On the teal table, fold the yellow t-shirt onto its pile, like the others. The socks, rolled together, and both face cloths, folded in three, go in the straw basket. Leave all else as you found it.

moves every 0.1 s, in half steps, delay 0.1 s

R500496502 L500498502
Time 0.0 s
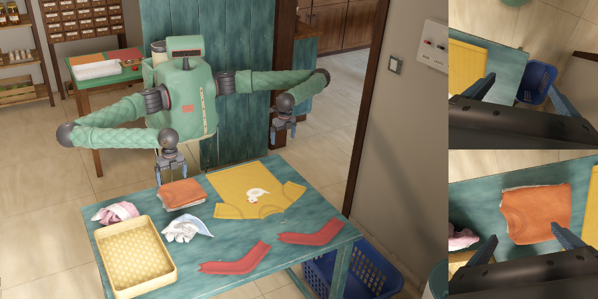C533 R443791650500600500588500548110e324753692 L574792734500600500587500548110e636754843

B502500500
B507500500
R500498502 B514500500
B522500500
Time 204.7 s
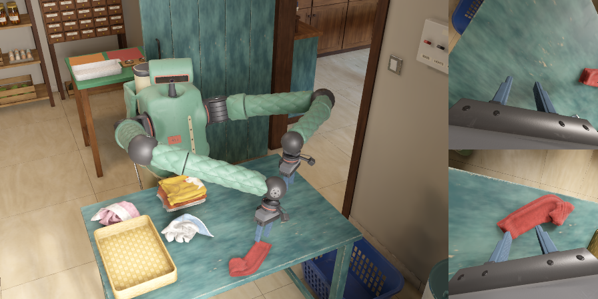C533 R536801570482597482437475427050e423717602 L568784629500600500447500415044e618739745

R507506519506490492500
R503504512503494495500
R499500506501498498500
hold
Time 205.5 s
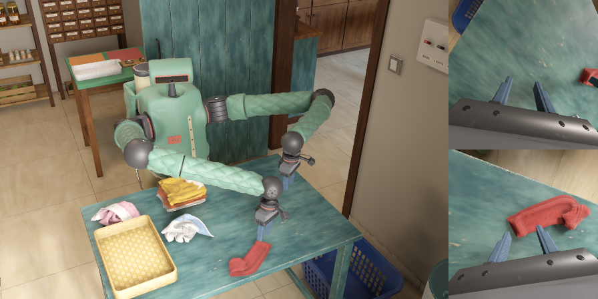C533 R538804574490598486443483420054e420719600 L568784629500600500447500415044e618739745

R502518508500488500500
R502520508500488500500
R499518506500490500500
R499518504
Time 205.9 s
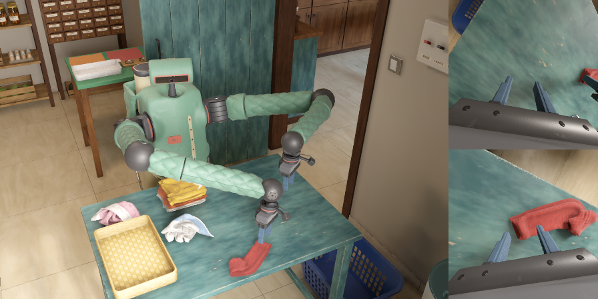C533 R539808576491598485450483415054e421722599 L568784629500600500447500415044e618739745

R498520500
R498520500
R498518500
R498514500
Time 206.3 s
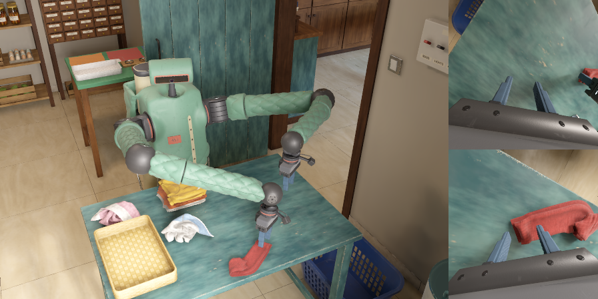C533 R539813576491598485451482414054e422724599 L568784629500600500447500415044e618739745

R496510501
R496504501e515512501
hold
hold
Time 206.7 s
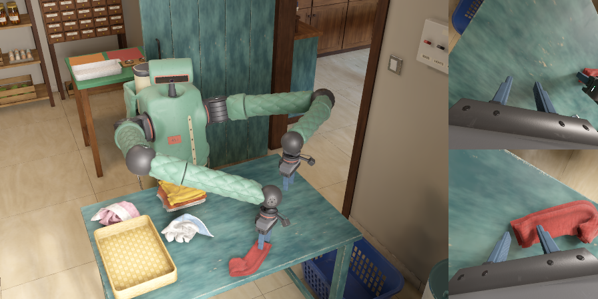C533 R539815576491598485451483414054e422725599 L568784629500600500447500415044e618739745

hold
R498500500
R498502499
R496504499
R496504501
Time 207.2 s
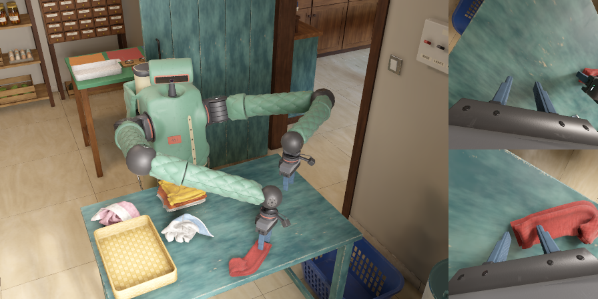C533 R539816576491598485451483414054e422725598 L568784629500600500447500415044e618739745

R496504501
R496506501500498500496
R496506499
R493504498500500500491
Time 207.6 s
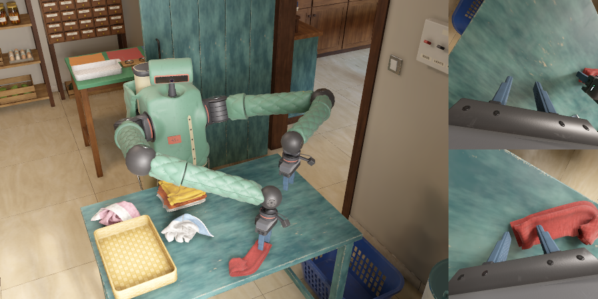C533 R539816576492599485452483414053e422725598 L568784629500600500447500415044e618739745

R492504494
R492504492498500500495
R492502492
R492502492498500500494
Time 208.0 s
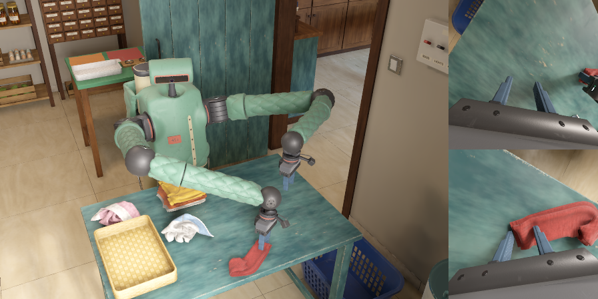C533 R539816575492599486451484414041e421726598 L568784629500600500447500415044e618739745

R492502492
R492502494498500500494
R492502494
R492502494498500500492
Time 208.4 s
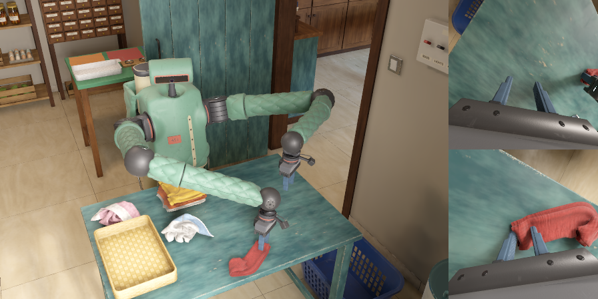C533 R538817574492599485451483414030e421726598 L568784629500600500447500415044e618739745

R492502492
R494500491498500500495
R494500491
R494500493500500500495
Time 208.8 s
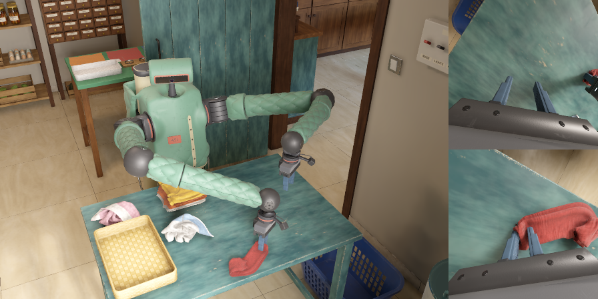C533 R537817573492599485451483414019e420726597 L567784629500600500447500415044e618739745

R495502495
R495502495500500500495
R495500495
R495502495498500500497
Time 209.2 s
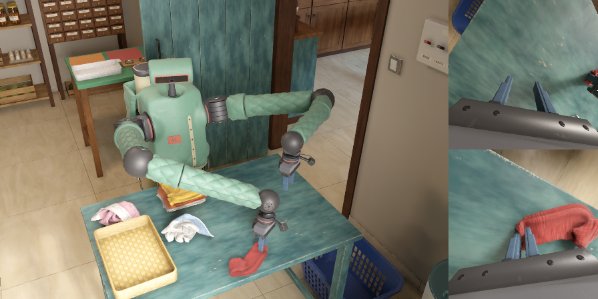C533 R536817571492599485451483414009e420727597 L568784629500600500447500415044e618739745

R493502496
R495502497500500500500
R495502497
hold
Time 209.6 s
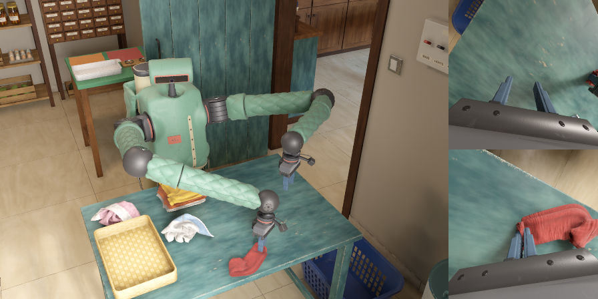C533 R536817570492599485451483414005e419727597 L568784629500600500447500415044e618739745

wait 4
R496504501
hold
hold
R499502502
hold
hold
R496504501
hold
R497502503
R499502502
hold
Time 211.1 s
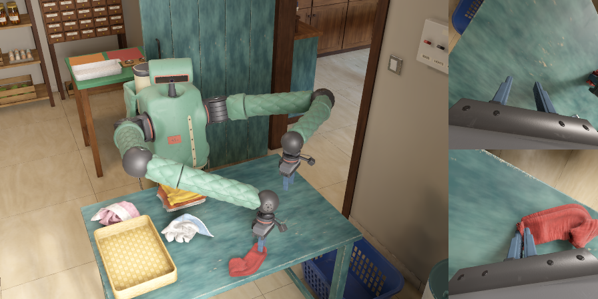C533 R535817570492598485451483414005e419727597 L568784629500600500447500415044e618739745

hold
hold
hold
hold
R496504501
hold
R499502502
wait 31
R496496501
R496494499502500500500
R495488497503500497500
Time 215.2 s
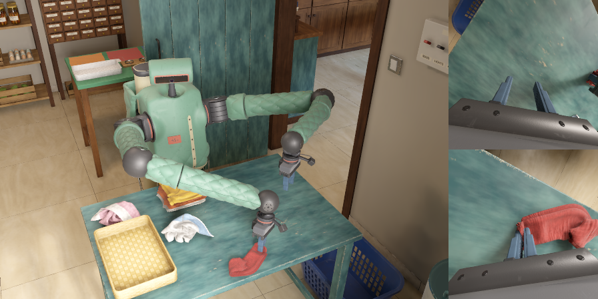C533 R535817570491598485451483414005e419727597 L568784629500600500447500415044e618739745

R495480497505500497500
R495470495505500497500
R494466493505500497500
R492460492507500494500
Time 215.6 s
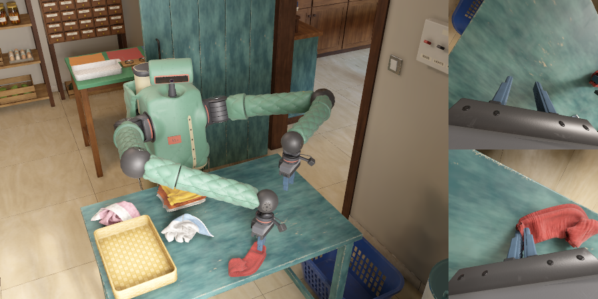C533 R535814569493599488451486414005e417726597 L568784629500600500447500415044e618739745

R489458490507500494500
R489454488507500496500
R489452488505500497500
R485452489505500497500
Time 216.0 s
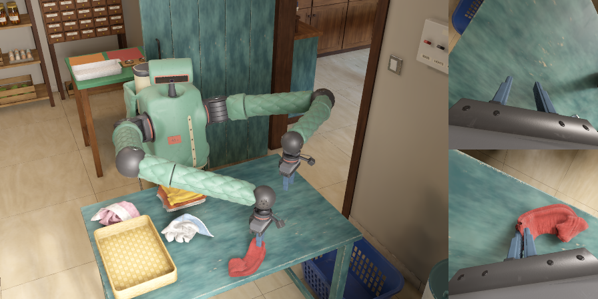C533 R533806567496600493451492413005e413725596 L567784629500600500447500415044e618739745

R483452488
R483454488504502499500
R481454488504504499500
R480454486503504497500e498496500
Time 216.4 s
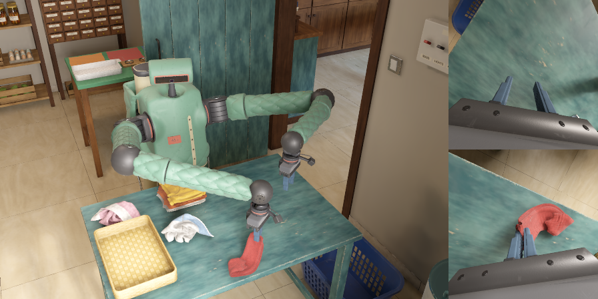C533 R531796564498600496450495413005e409723596 L568784629500600500447500415044e618739745

R478454487503504497500e496496501
R478452487503506497500e498498500
R481454488502506500500e502498501
R483454490502506500500e505496503
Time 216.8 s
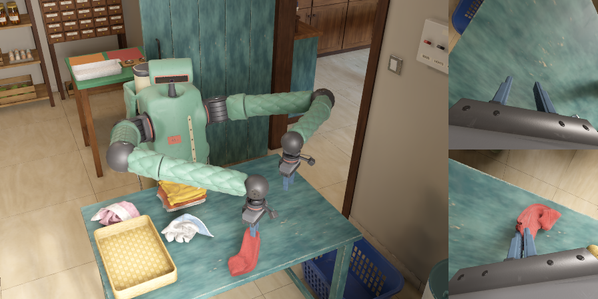C533 R526786560499600499447499415005e404719597 L567784629500600500447500415044e618739745

R484454492502508500500
R486454493501508498500
R488454495501508498500
R491454498500508500500
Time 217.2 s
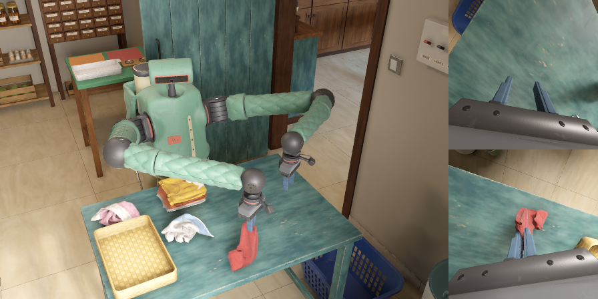C533 R524777559500600500442500418005e402715598 L568784629500600500447500415044e618739745

R497450503500508500500
R498448509500510500500
R497446511500512500500
R495448514500514500500
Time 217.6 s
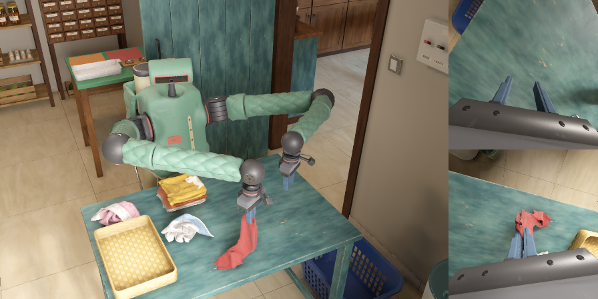C533 R523767559500600500437500422005e402711600 L568784629500600500447500415044e619739745

R496446517500514500500
R497446523500514500500e517480512
R498450525500514500500e518478514
R498454525500516500500
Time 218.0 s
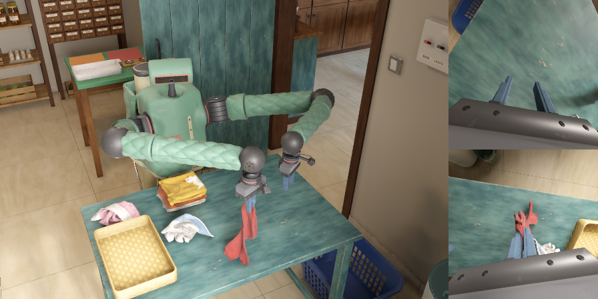C533 R523757563500600500429500429005e402704603 L568784629500600500447500415044e618739745

R498462527500516500500
R500468527500516500500
R503476528500514500500
R508480531500514500500
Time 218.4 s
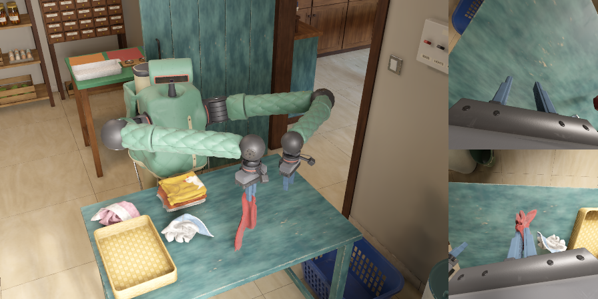C533 R524750568500600500423500437005e401701605 L568784629500600500447500415044e618739745

R511484534500512500500
R515484537500512500500
R518486539500512500500
R517490537500510500500
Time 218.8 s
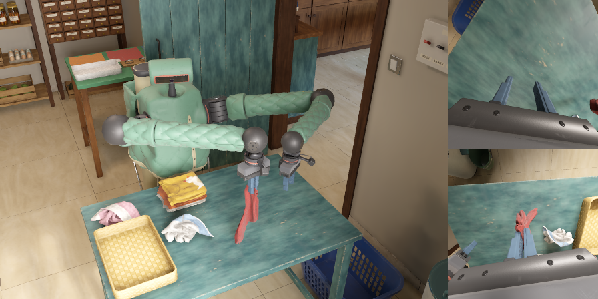C533 R526747574500600500417500444005e403698607 L568784629500600500447500415044e618739745

R516492533502510500500
R513494528502508500500
R510494524500506498500
R507496519500504498500
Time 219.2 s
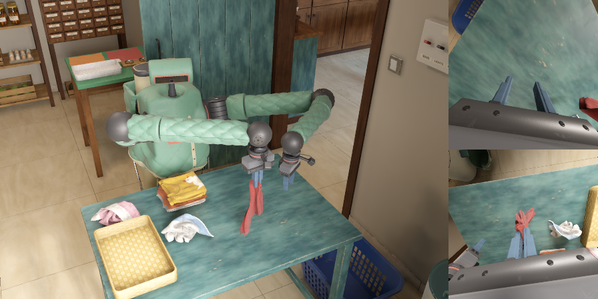C533 R531746582500600501413500451005e406696609 L568784629500600500447500415044e618739745

R506496515500504500500
hold
hold
hold
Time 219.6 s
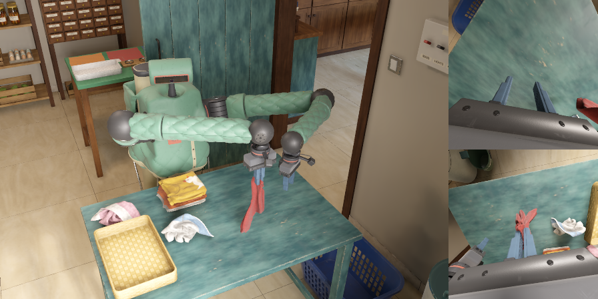C533 R532746584500600500412500453005e407695610 L568784629500600500447500415044e618739745

hold
hold
hold
hold
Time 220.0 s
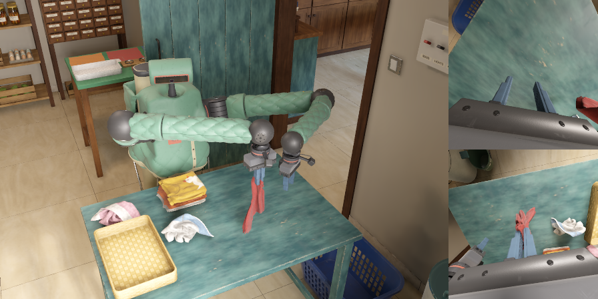C533 R532746584500600500412500453005e407695610 L568784629500600500447500415044e618739745

hold
hold
hold
hold
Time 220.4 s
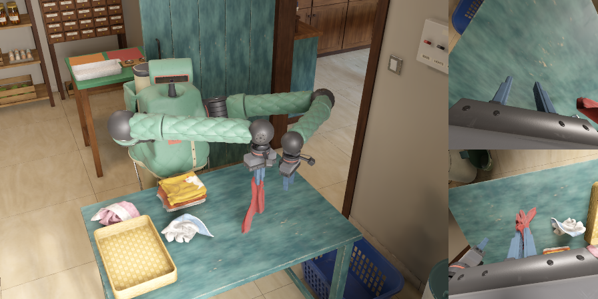C533 R532746584500600500412500453005e407695610 L568784629500600500447500415044e618739745

hold
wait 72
R500496508 L498496509500498498500
R501496514 L498494517500496498500
R503496522 L499492529500492500500
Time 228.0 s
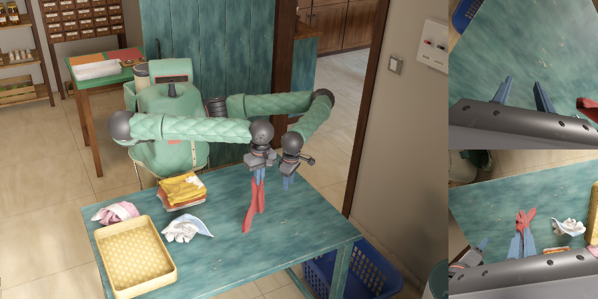C533 R532746585500600500412500452005e407695610 L568784630500600500448500415044e619739746

R504498526 L501492539500490500500
R508498531 L504492550500490500500
R509500537500498500500 L505492561500488500500
R512500542e524498506 L504492567500486500500e510504551
